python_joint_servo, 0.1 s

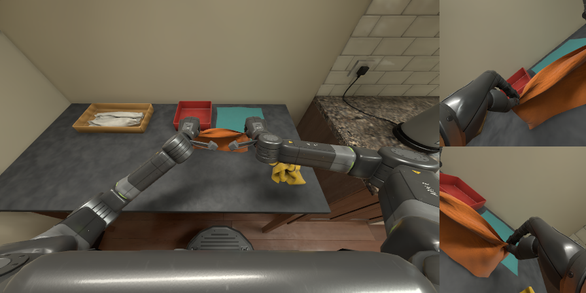R joints 63 43 -87 119 0 -73 85, 509 -123 118, 47 0 -88, 88 6 47, 0, tips 15 38 125, 22 51 126, 8 53 127, -13 47 122, -27 49 110. L joints 29 27 -47 117 -9 -72 50, 510 101 117, 47 0 -88, -88 7 -47, 0, tips 16 -39 125, 22 -48 125, 8 -51 126, -13 -47 122, -28 -49 109. Torso joints 369. Base. Head 0 53. Camera 68 -1 593, 60 0 -80, 0 -100 0
right.servo_j([1.092, 0.751, -1.519, 2.073, -0.007, -1.282, 1.482])
right.gripper.move(0.000)
right.move_thumb(0.015, 0.038, 0.125)
right.move_index(0.022, 0.051, 0.126)
right.move_middle(0.008, 0.053, 0.127)
right.move_ring(-0.013, 0.047, 0.122)
right.move_little(-0.027, 0.049, 0.110)
left.servo_j([0.504, 0.468, -0.812, 2.046, -0.162, -1.264, 0.881])
left.gripper.move(0.000)
left.move_thumb(0.016, -0.039, 0.125)
left.move_index(0.022, -0.048, 0.125)
left.move_middle(0.008, -0.051, 0.126)
left.move_ring(-0.013, -0.047, 0.122)
left.move_little(-0.028, -0.049, 0.109)
torso.move(0.369)
base.move(0.000, 0.000, 0.000)
head.move(0.000, 0.918)

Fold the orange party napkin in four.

right.servo_j([1.036, 0.754, -1.540, 2.089, -0.125, -1.295, 1.526])
right.gripper.move(0.001)
right.move_thumb(0.020, 0.076, 0.105)
right.move_index(0.018, 0.028, 0.115)
right.move_middle(0.005, 0.040, 0.120)
left.servo_j([0.441, 0.483, -0.828, 2.059, -0.259, -1.210, 0.924])
left.move_thumb(0.019, -0.077, 0.106)
left.move_index(0.018, -0.029, 0.115)
left.move_middle(0.005, -0.039, 0.120)
